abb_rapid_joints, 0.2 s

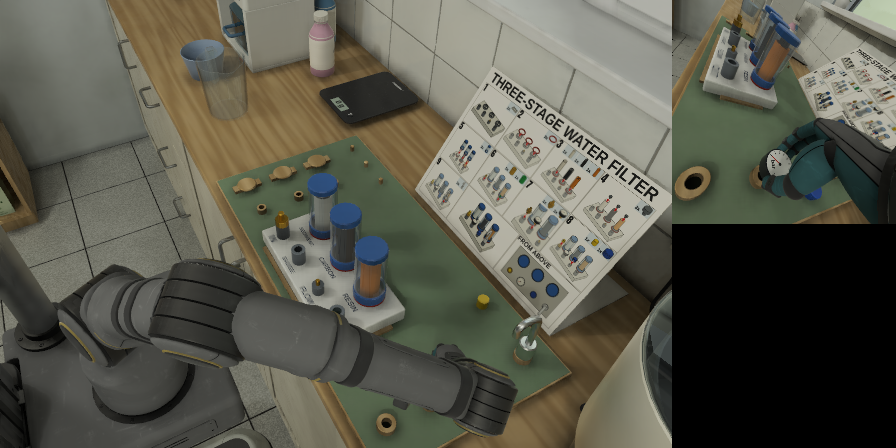R joints 66 44 31 86 17 63 -98, 436 -215 71, -11 8 -99, 64 77 0, 32, tips 13 17 104, 17 62 105, 3 62 105. Torso joints 572. Base. Camera 133 -490 822, 32 61 -72, 89 -46 -1
MoveAbsJ [65.9,44.3,31.3,86.0,17.2,63.3,-97.7], vmax, fine, tool0;
g_MoveTo 32.3;
Set_thumb [13.0,17.0,104.5];
Set_index [17.3,61.9,105.1];
Set_middle [2.9,62.0,105.1];
Set_torso [572.4];
Set_base [0.0,0.0,0.0];

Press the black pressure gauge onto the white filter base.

MoveAbsJ [66.9,36.6,33.2,86.1,19.2,69.3,-93.9], vmax, fine, tool0;
g_MoveTo 17.6;
Set_thumb [15.2,43.1,96.4];
Set_index [16.6,43.4,100.3];
Set_middle [3.5,51.8,102.2];
Set_base [0.0,-0.2,0.0];
